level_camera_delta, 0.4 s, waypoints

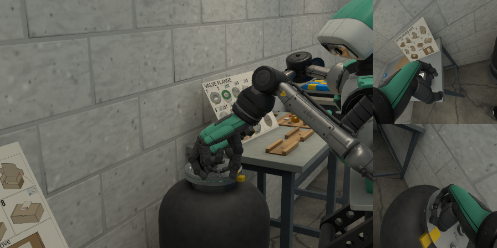R 95 534 1363, 0 100 0, -100 0 0, 5, tips 16 32 106, 18 60 108, 6 45 63, -10 43 56, -22 42 51. L 58 336 863, 1 100 1, 98 -1 -18, 44, tips 15 -17 125, 24 -76 125, 6 -77 125, -10 -40 66, -22 -39 60. Base. Camera 567, -1 26 97, 100 3 0

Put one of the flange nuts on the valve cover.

R500502500500500500495t500504498i501493497m500500500r500500500l500500500 L500500500500500500499t500500500r500500500l500500499 B500500500
